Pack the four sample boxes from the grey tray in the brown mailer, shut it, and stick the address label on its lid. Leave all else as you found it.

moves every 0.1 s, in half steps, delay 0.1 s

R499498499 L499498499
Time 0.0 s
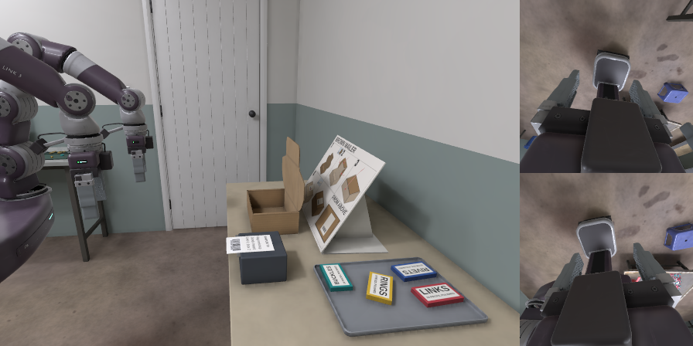C517 R413568400500600501533501406094e359477371 L411570468501600500532500405094e351481461

R497494500 L499494499
R499484501e500486500 L499484501e500484500
R499470501e501468501 L499470501e500468500
R499458499e500458500 L499458499e500460500
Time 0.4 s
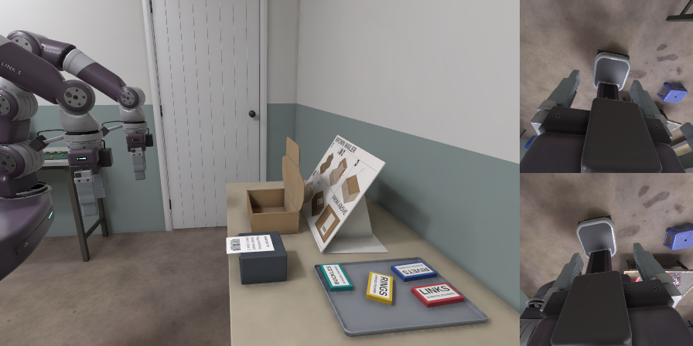C517 R413565400500600501533501406094e359476371 L411568468501600500532500405094e351479461

R499448499e496456498 L499448499e496458498
R497450500e497456500 L497450500e497456500
R497454500e500456500 L497454500e500456500
R500456500e500456500 L500456500e500456500
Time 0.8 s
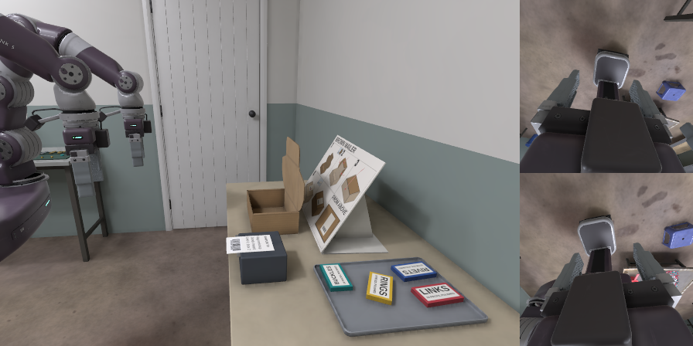C517 R413555400500600501533501406094e359466371 L411557468501600500532500405094e350470461

R500456500e500456500 L500454500e500456500
R497456500e500456500 L499456499e500456500
R497456500e500456500 L497456500e500456500
R499456499e500456500 L497454500e500456500
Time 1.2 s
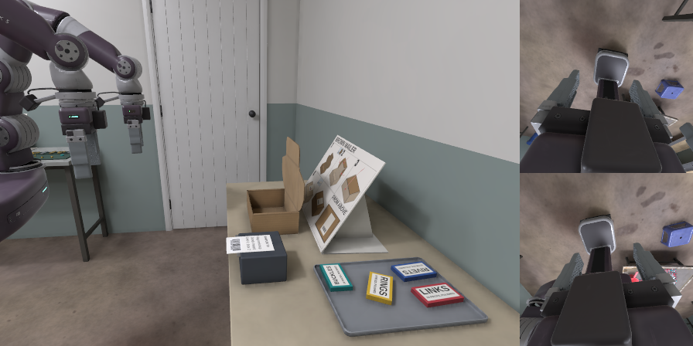C517 R413545400500600501533501406094e359456371 L411547468501600500532500405094e350460461

R500458500e501458501 L497460500e500458500
R499470501e504462502 L499472499e506464500
R497486500e504478502 L500484500e506478500
hold
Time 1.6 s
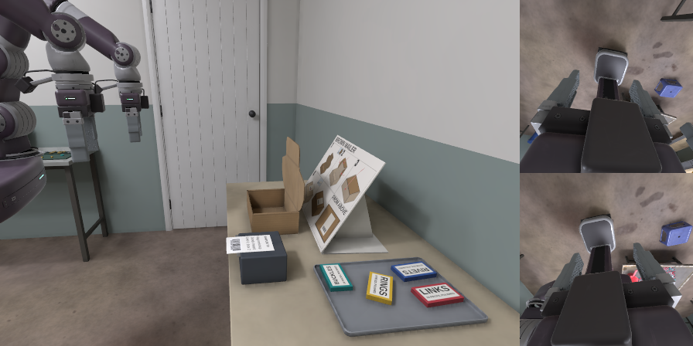C517 R413537400500600501533501406094e359447371 L411540468501600500532500405094e351451461

hold
L497498500
hold
R500498500500500500469 L497498500500500500460
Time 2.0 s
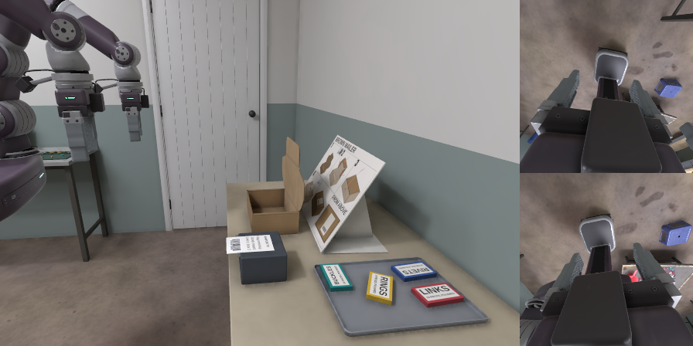C517 R413537400500600501533501406094e359446371 L411540468501600500532500405094e351450461

R520520490500492500500 L492502515502502493460
R548548475500480500500e559502520 L486506538504506483460
R562564467500474500500 L482506549505506479500
R568568468499474499500 L481506553508506479500
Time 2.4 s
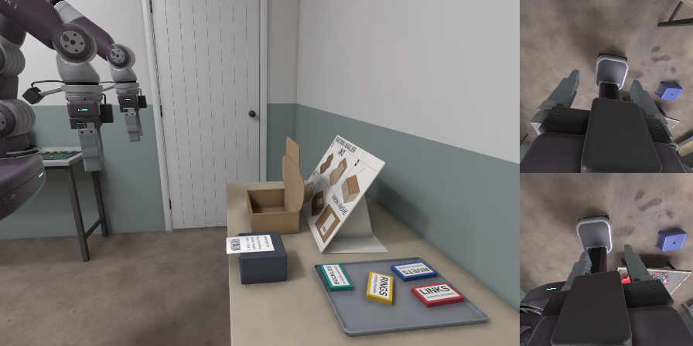C517 R420544396499600501542501409063e366447373 L409541473509600501530499404094e347449462

R568570465499474499500 L481508553511506479500
R568568465500472497500 L478506553512504481466
R567568463500472497500 L478506553515504481500
R567568463500472497500 L478506553517504480500
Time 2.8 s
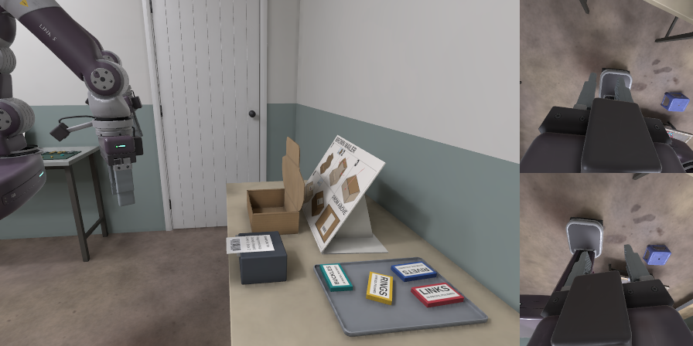C517 R436560389498600501560502420063e385453377 L405543485525597508526501403036e339447463

R568568465499472496500 L478506553518504481500
R570568464499474496500 L476506554521504484500
R570568464500474497500 L476504557522502485500
R568568465500472497500 L476504557522502485500
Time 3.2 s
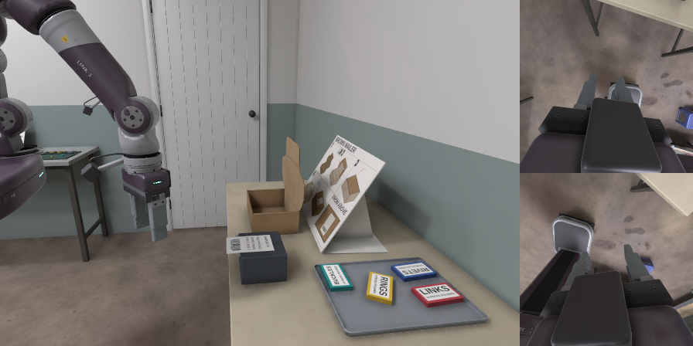C517 R451576381499600501575501434063e404464375 L401545497538590520523511403036e333447462

R568568465497472497500 L476506557523502487500
R568566465497474497500e564566485 L475506558525502488500e489514499
R557556470500478497500 L478504547520502490500e490516498
R539542478500482497500 L480500537517500495500e496508501
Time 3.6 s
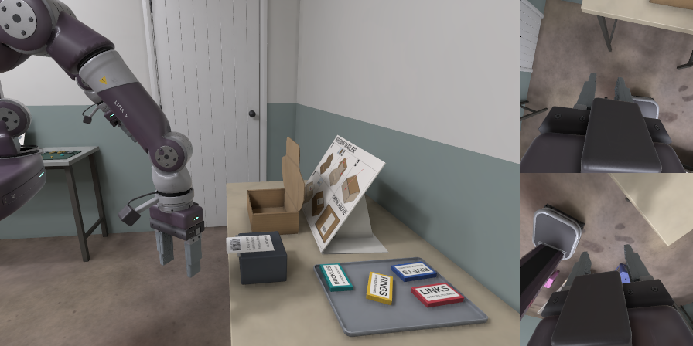C517 R466591374498600500587501450063e419479372 L397547509547582533523525406036e331448463

R532532482499486496500 L480498534516500496500e501504504
R531530483499488496500 L482500533514498498500
R525524488499490499500 L480502537516498496500
R513512494 L478504547523500495500e517502522
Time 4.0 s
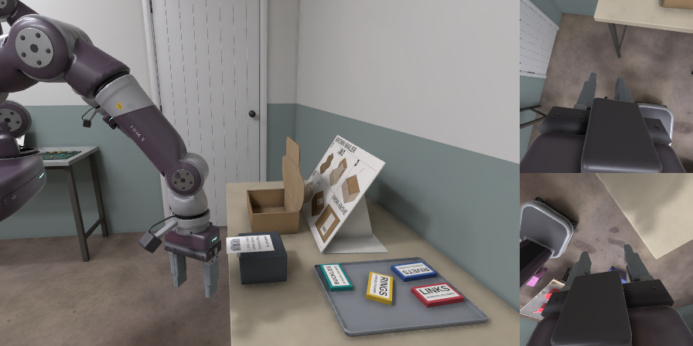C517 R473599370500600500592500460063e425489369 L394547516549576542524534409036e331449463

Re504504499 L480504543523500495500e523498528
L486502523
hold
hold
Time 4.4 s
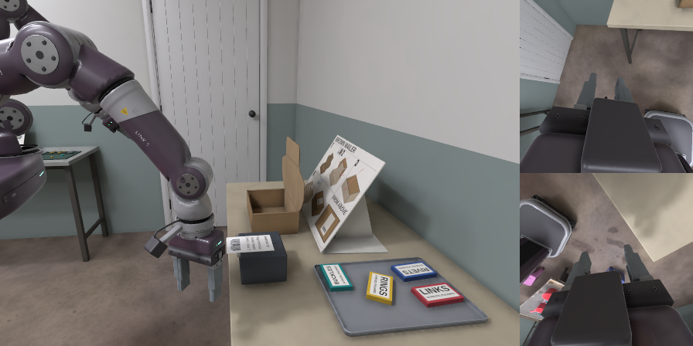C517 R475600370500600500592500461063e427491369 L391548523551570550525544414036e334450467

hold
hold
hold
R497494500 L496498501
hold
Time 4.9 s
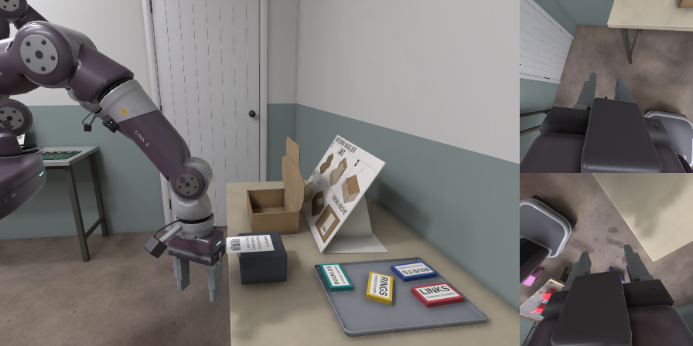C517 R475600370500600500592500461063e427491369 L391548522551569551525544414036e334450467

hold
hold
hold
R499498501 B504500500
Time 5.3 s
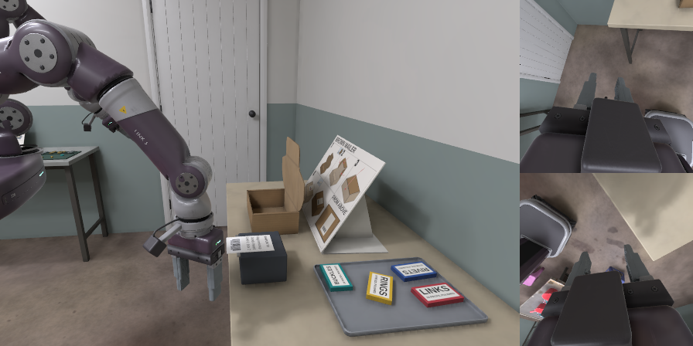C517 R475599370500600500592500461063e427491369 L391548523551569551525544414036e334450467

B512499500
B521497500
B529496500
B537496500
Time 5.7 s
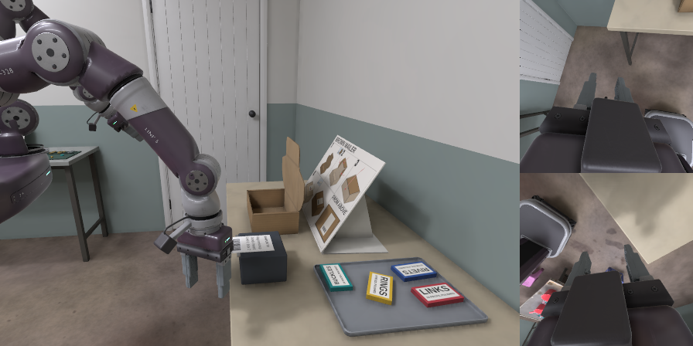C517 R480599371500600500592500461063e432491370 L396547524551569551525544414036e339450468

B544495500
B551494500
B556494499
B559494499
